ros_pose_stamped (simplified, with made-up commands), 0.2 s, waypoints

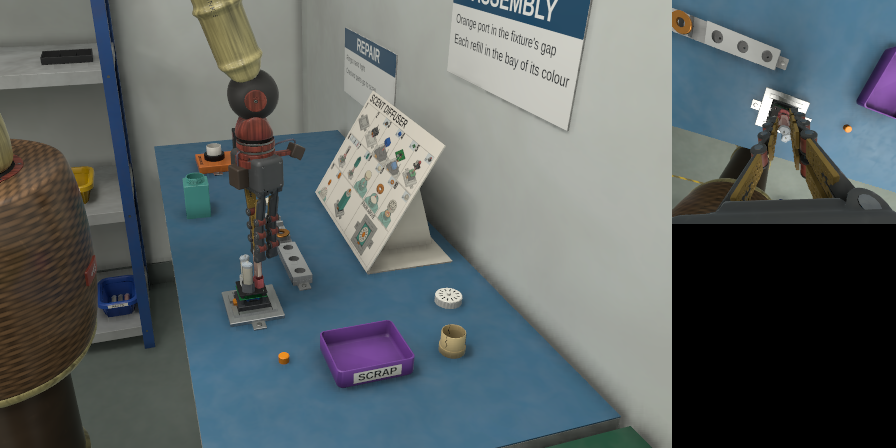R 486 53 125, 0 0 -100, 55 -83 0, 17. Base. Camera 505 -951 670, 10 89 -45, 99 -11 1
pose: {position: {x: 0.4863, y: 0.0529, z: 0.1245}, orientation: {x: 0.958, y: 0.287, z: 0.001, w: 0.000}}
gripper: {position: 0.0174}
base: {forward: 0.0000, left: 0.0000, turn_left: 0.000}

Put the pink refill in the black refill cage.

pose: {position: {x: 0.4861, y: 0.0530, z: 0.1210}, orientation: {x: 0.958, y: 0.287, z: 0.001, w: 0.000}}
gripper: {position: 0.0129}
base: {forward: 0.0002, left: 0.0000, turn_left: 0.000}
